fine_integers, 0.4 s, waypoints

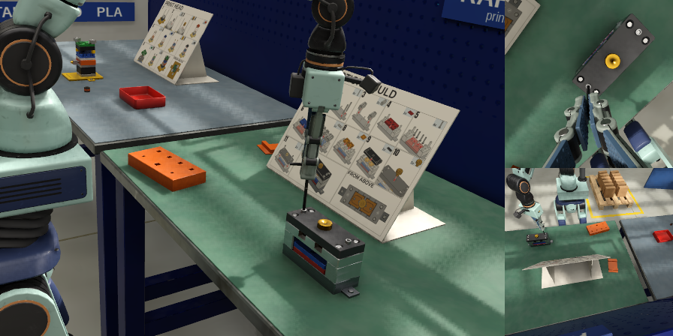R 447 -229 176, -2 1 -100, -55 -84 0, 4. Base. Camera -150 -927 548, 52 76 -39, 84 -54 8
44734,-22945,17605,-30019,8976,298,398,0,0,0

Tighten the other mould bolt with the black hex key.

44722,-22966,17601,-29071,11602,272,41,8,2,1
